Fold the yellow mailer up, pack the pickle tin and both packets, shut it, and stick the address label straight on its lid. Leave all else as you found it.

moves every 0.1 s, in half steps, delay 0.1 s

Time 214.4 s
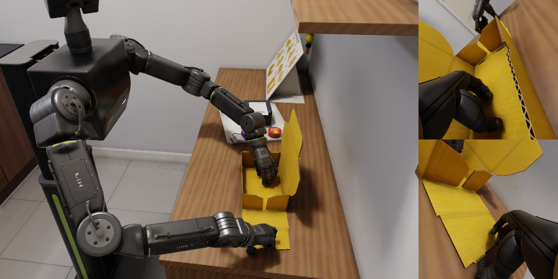C534 R534695407519598509587479544028t510511591i513567592m505537562r492534556l482533550e437642375 L543692478508600502469501595035t512486605i517438606m504439605r489439602l477438591e485631551

R504488505 Lt503482497
R504482505t504500500 Li501506500
R504478505t505500500 Lt503481496
R504474508 Lt503481496i500506499
R504472508t506501499
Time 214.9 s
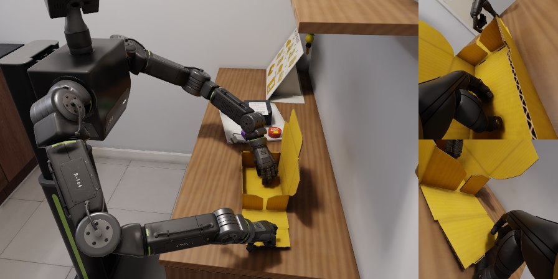C534 R535691407519598509587479544029t511510591i513567592m505537562r492534556l482533550e437641373 L543692477508600500469502595022t513475603i518440605m504439605r489439602l477438591e484631551

R503468510 Lt502493498
R502466514t505501499 L493532512t499509502
R501466518 L493532512t498514503i501500501
R503474520 Lt498513503i501500502
R503480520 L494534511t498515503
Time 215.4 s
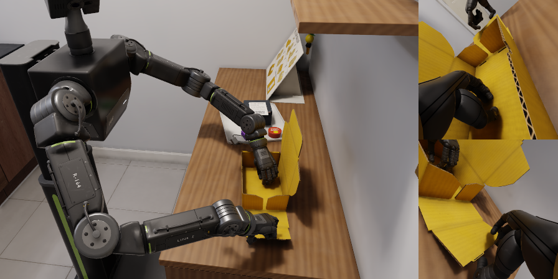C534 R535685408519598509587479544028t513511591i513567592m505537562r492534556l482533550e437640372 L543692477508600499469504595017t515470602i517443604m504439605r489439602l477438591e484632551

R503486522t505500499 Lt497517503i501499502m499500500
R503490522 L493536512t497518503i501498502
Lt497519503i501497502
Lt497520502i501496501
Lt497522502i502495501m501500500
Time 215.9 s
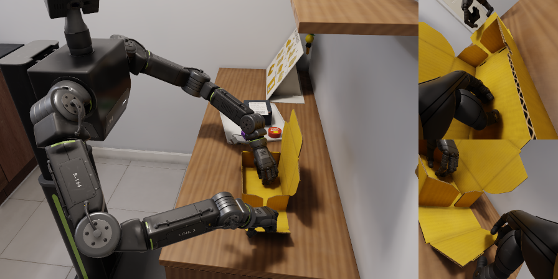C534 R535682411519598509587479544028t513512590i513567592m505537562r492534556l482533550e437640373 L543692477509600499469504595020t513474603i517443605m503439605r489439602l477438591e484632551

Lt497523502
Lt497524502i502494502
R503502510 Lt497526502
R504496518t504499500 Lt497527502i502493502
R504488531 Lt497528501
R505480549500500500500t504498500 Lt497529500i502492501
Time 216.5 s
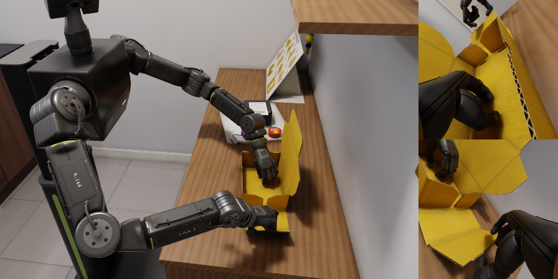C534 R535681412519598509587479544028t513511590i513567592m505537562r492534556l482533550e438640373 L543692477509600500468503595022t513476603i517443605m504439605r489439602l477438591e484632551

R506476568 L495538514t497530500i502491501
R507484579 Lt498530500
R506496583 Li502490502
R506512580
R505522572 Li502490502
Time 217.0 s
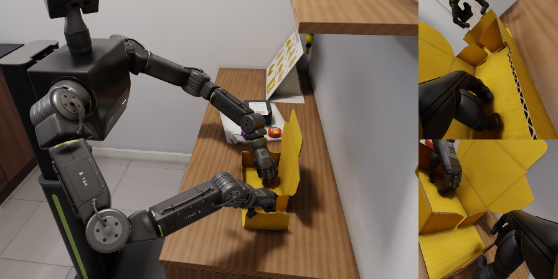C534 R536677427519598509587479544027t515512590i513567592m505537562r492534556l482533550e442643379 L543692477508600500468503595026t512479603i518441605m504439605r489439602l477438591e484631551

R503528558500496500500 L494536511t499528500
R503526542497492498500t500497500 Li502490501
R499516527492480497500t499497500 Lt499526499i502489501
R499506514488470496500
R496496495486460495500t499498500
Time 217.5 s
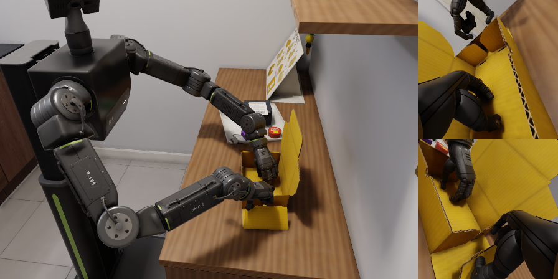C534 R536681435519598507582480553029t515510591i513567592m505537562r492534556l482533550e445644382 L543692477508600500469502595031t512484603i518441605m504439605r489439602l477438591e484631551

R494490478485456496500t499499499 Lt500520500i501488502
R491488465485454496500t498499499 Lt501516500
R491492463484454495500t498500499 Lt501514500
R491498465485454493500 Lt502510500i501488501
R491504473484454495500t499500499 Lt503507500
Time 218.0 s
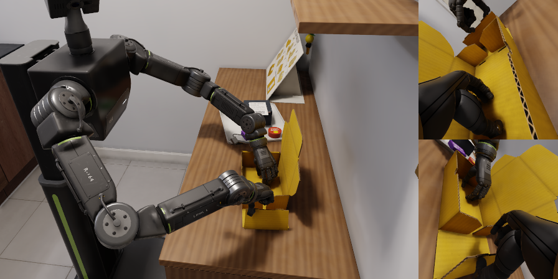C534 R534679428522598503560485579030t513510591i513567592m505537562r492534556l482533550e446637376 L543692477508600500469503595037t511489604i518440605m504439605r489439602l477438591e484631551

R492508481484454495500t500500499 Lt503504500i501488501
R494514488484454495500 Lt503503500
R496516489485454496500t500500499 Lt504501501i501489502
R496518492485454496500 Lt504500501
R496518492485454496500t500500499 Lt504499501
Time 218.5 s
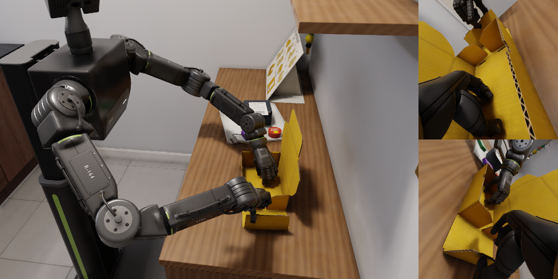C534 R532681425525597500530493595029t512511590i513567592m505537562r492534556l482533550e449635376 L543692478508600499469503595036t512487603i518438605m504439605r489439602l477438591e484632551

R498516493484456495500 Lt504498501
R499512494488468496500t501500500 Lt504497501i500490501
Lt504496501
Li500491501
R503504500 Lt505495501i500492501
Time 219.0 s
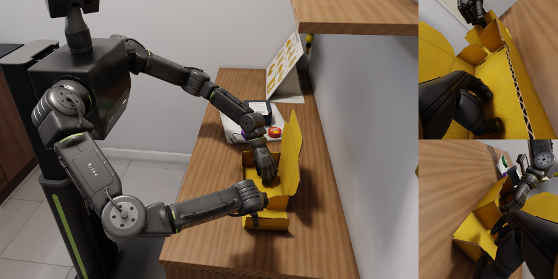C534 R531683424528596498509499600028t513511590i513567592m505537562r492534556l482533550e451634377 L543692478508600500469503595034t511485604i518437606m504439605r489439602l477438591e484631551

L498534503t505495501
Lt505494501i500493501
Li500494501
Lt506493500
R504506498 Lt506493500i500495500
Li500496500
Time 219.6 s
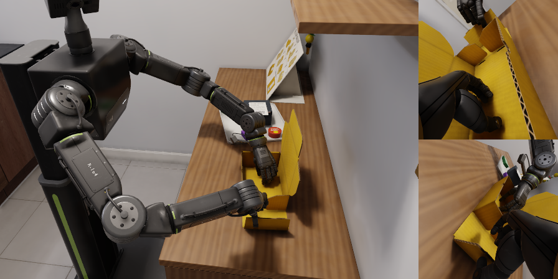C534 R531683424528596498509499600028t513511590i513567592m505537562r492534556l482533550e451634377 L543692478508600501469502595034t512484605i518437606m504439605r489439602l477438591e484631551

hold
Lt506492500i500498501
hold
Li500499501
Lt506491499
Rt500504500i501496500 Li499499500
Rt500505500i501495500 Lt507490499i499500500
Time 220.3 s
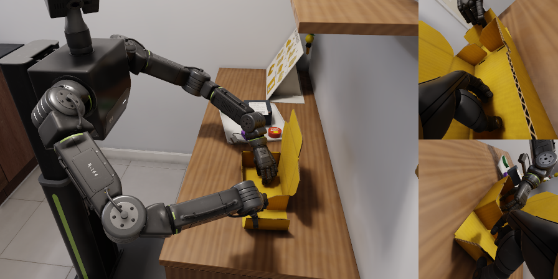C534 R531684424528596498509499600028t513511590i513567592m505537562r492534556l482533550e451634377 L543692478508600501469501595033t512484605i518437606m504439605r489439602l477438591e484631551

Rt500503500i501495500
Rt500498500i501495500 Lt507489499i499501500
Ri500495500 Li499502500
Ri500495500
Ri500495500 Lt507488498i499503500
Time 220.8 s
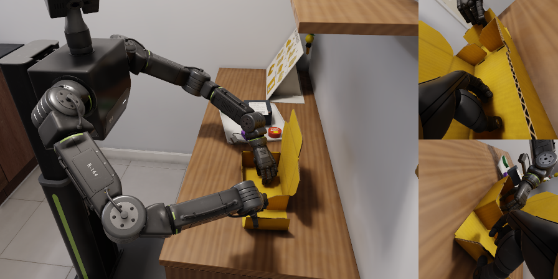C534 R531684424528596498509499600024t513512591i514559592m505537562r492534556l482533550e451634377 L543692478508600501469501595033t512484605i518437606m504439605r489439602l477438591e484631551

Ri501495500
Ri501495500 Li499504500
Ri501495500 Lt508487498
Ri500495500 Lt508486498i499505500
Ri500495500
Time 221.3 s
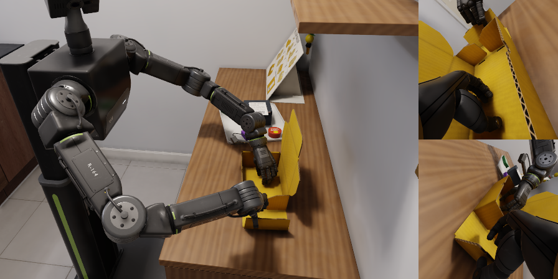C534 R531684424528596498509499600020t513511591i515552592m505537562r492534556l482533550e451634377 L543692478508600501469501595034t512484605i518437606m504439605r489439602l477438591e484631551

Ri500495500 Li499506500
Ri501495500 Lt508485498
Ri501495500 Li499507499
Rt500501500i500499499 Lt508484497
Rt500505500i500497498m500500499r500500499l500500499 Li499507499
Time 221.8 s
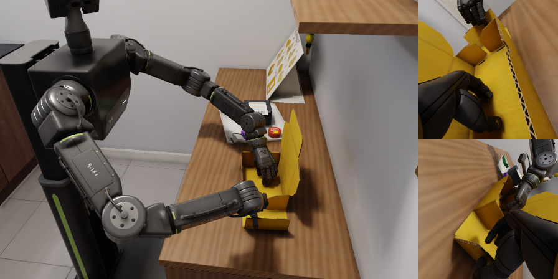C534 R531684424528596498509499600017t513511591i516545592m505537562r492534556l482533550e451634377 L543692478508600501469502595033t512484605i518437606m504439605r489439602l477438591e484631551

R504502501t500510499i501494496m500500497r500500497l500500498 Lt508483497i500507499
Rt501512498i502491495l501500498
Rm500500497l501500498 Lt509482497i500508499
Rt501510497i501492496m500500497r500500498l501500498
Rt501509498i501493498r500500498
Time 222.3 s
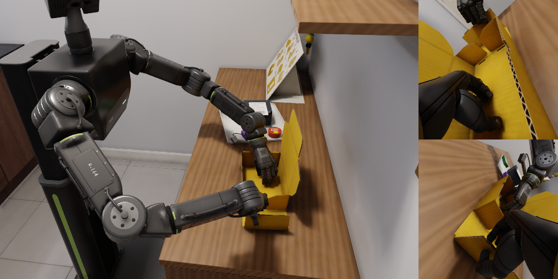C534 R531684424528596498509499600001t514523589i517537587m505537559r492534553l483533548e451634378 L543692478508600501469501595033t512484605i518438606m504439605r489439602l477438591e484631551

Ri501493497m500500497r500500498l500500498 Lt508481496i499509498
R502498501t501508496r500500498l500500498
R503494502499502502500i502492494m500500498r500500498 Lt508481496
R504484508496502502500m500500498r500500498l500500498 Li500499500
R503472512492502501500 Li501495501
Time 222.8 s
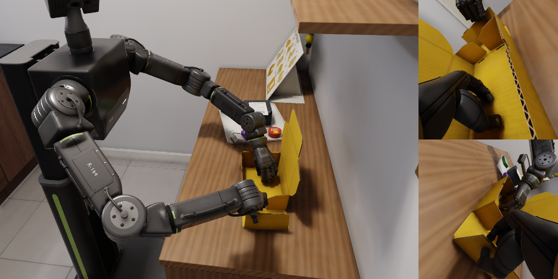C534 R531683424528596497510500600000t514526591i517537590m505537555r492533550l482533545e451634377 L543692479508600503469500595025t513481604i517446604m504439605r489439602l477438591e485631551

R504460524487504500500 Li501494501
R506452535484504501500m500501499r500501499l500501499 Li501494501
R507446553483506502500 Lt506485498i500493502
R507448569483506502500 Li500493502
R508456585483506502500 Li500492502
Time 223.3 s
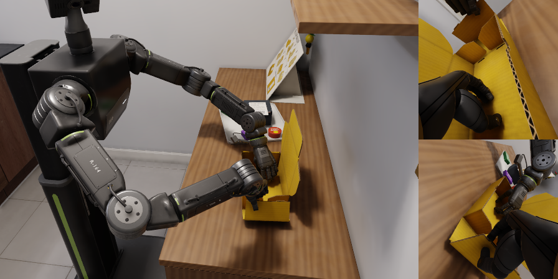C534 R532673431527595487512510599000t514526591i517537590m505538553r492534548l482534544e456630379 L543692479508600503469500595027t514481604i518444604m504439605r489439602l477438591e485631551

R508468595484504501500i502491492r499501499l500501499 Li500491502
R509484596487504500500e550488556 Li501490502
R507498589490502500500 Lt506486498
R507508566494502501500 Li501489501
R504510534 L495534494t505487498i501489501
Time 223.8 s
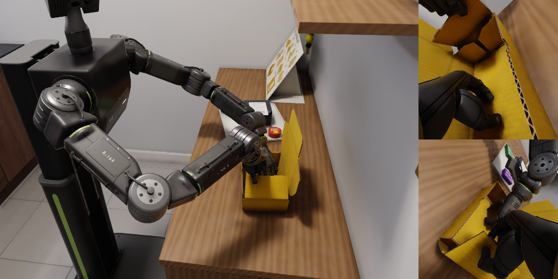C534 R533668450526593476515521597000t513526590i517539591m505538553r491535547l482535543e466628390 L543692479508600502469500595026t514480605i518443605m504439605r489439602l477438591e485631551

R502504484504500501500t502506497i503489490r500501499 Li501488501
R501500440510498500500 Lt505488498
R499506406516496499500 L495532494i500491501
R499514400516496499500 Lt505489498
R499514426 Lt505489498
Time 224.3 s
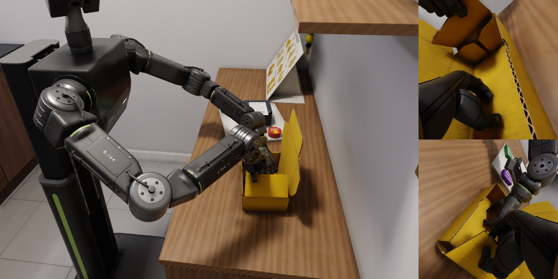C534 R532668443526594480514517598000t513526590i517539591m505538553r491536547l482535543e461628383 L543692479508600502469500595028t513480605i518439605m504439605r489439602l477438591e484631551

Lt505489498
Rt502505497i503489490 Lt505489498
Lt505489498
hold
Rt501505499i502490491 Lt505490498
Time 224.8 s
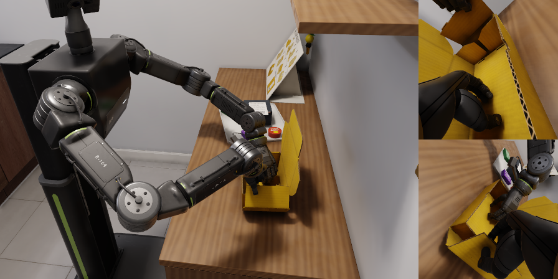C534 R532669437527595483514514598000t514526590i517538590m505538553r491536547l482535543e459628381 L543692479508600502469501595029t513481604i517439605m504439605r489439602l477438591e484631551

Rt500502499i501495496
Rt500499500i500501500
Lt505490499i501492502
Rt500498500i499502501
Rt500497500i499502501
Rt500496500i499504501
Rt500492500i498514501m500500502r500499503l500499503 Lt504490498
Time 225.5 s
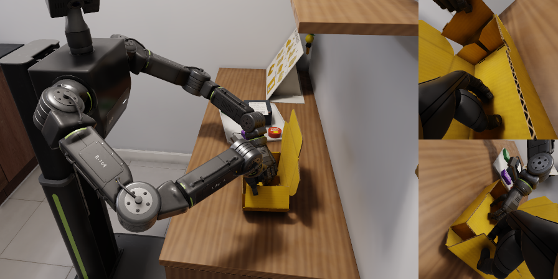C534 R532669437527595483514513598003t513523591i516541591m505538553r491536547l482535543e459628381 L543692479508600501469501595029t513482605i517440606m504439605r489439602l477438591e484631551

Rt499488501i497520500m500499506 Li501490501
Rt499488502i497521500m500499504r500499506l501498505
Rt499490503m500500505r500499503l500500503
Rm500500504l500500503 Lt504490499
Rt500498500i500502500m500500504r500500502
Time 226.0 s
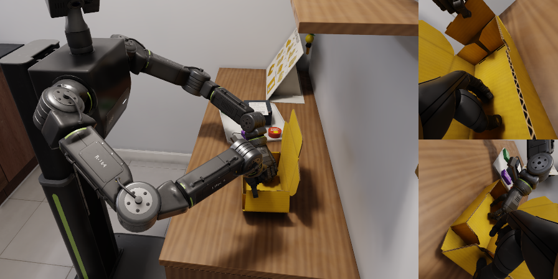C534 R532669437527595483514513598030t512508593i513565592m505537559r492534552l482534547e459628381 L543692479508600501469502595029t513482604i517440606m504439605r489439602l477438591e484631552

R503490500t501501499r500500503
R503472502t500502497r500500502 Lt504491499i502490501
R507454498506504499500t500502498r500500502l501500501
R509444489508512499500 Li502489500
R512452471515522497500t501502499
